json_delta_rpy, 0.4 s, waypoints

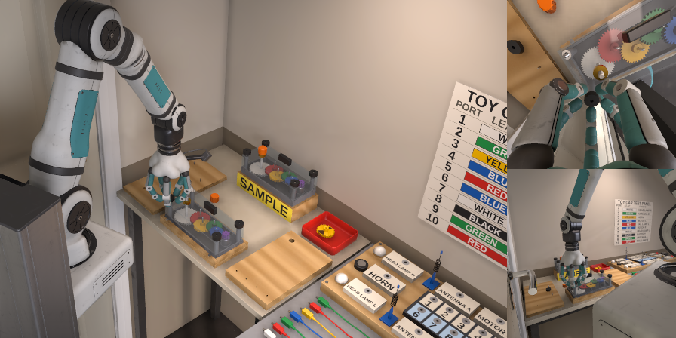R 466 0 894, 0 0 -100, -98 20 0, 31, tips 0 -24 146, 22 -7 146, 14 19 147, -14 19 146, -22 -8 146. Base. Camera -640 -737 1928, 75 34 -58, 45 -89 7

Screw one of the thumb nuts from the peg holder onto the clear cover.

{"arm": {"position": {"x": 0.0, "y": -0.7, "z": -0.5}, "rotation": {"roll": 0.0, "pitch": -0.3, "yaw": -1.6}, "grip": 0.15, "thumb": {"thumb_x": 0.0, "thumb_y": 4.0, "thumb_z": 0.0}, "index": {"index_x": -4.0, "index_y": 1.0, "index_z": 0.0}, "middle": {"middle_x": -3.1, "middle_y": -4.1, "middle_z": -0.6}, "ring": {"ring_x": 2.5, "ring_y": -2.5, "ring_z": 0.0}, "little": {"little_x": 3.0, "little_y": 1.0, "little_z": 0.0}}}
